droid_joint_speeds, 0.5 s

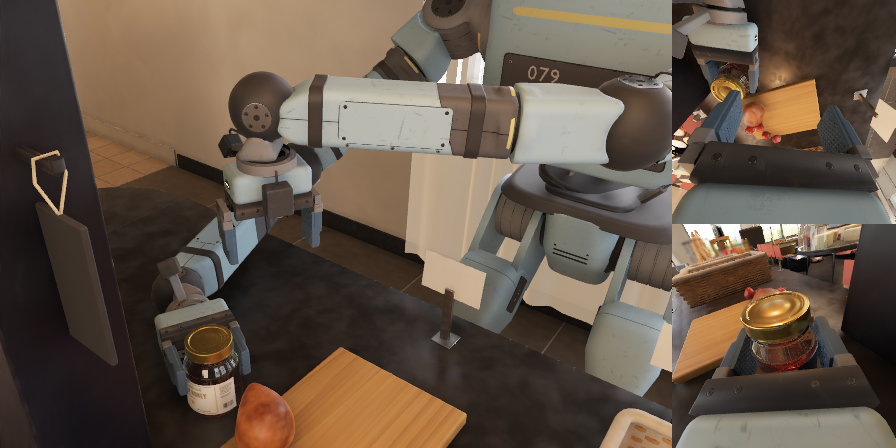R joints 45 26 -43 60 138 -47 86, 790 -189 59, 42 91 -1, 91 -42 0, 69. L joints 90 -17 -87 40 -92 92 -61, 681 -183 195, 0 0 -100, -88 47 0, 94. Torso joints 349. Camera 1138 286 583, -68 -54 -49, -62 78 0

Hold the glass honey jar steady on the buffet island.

[-0.27, 0.26, -0.02, 0.60, 0.01, 0.28, 0.10, 0.41, -0.06, -0.01, -0.04, -0.02, -0.02, -0.05, -0.73, 0.00, 0.001]
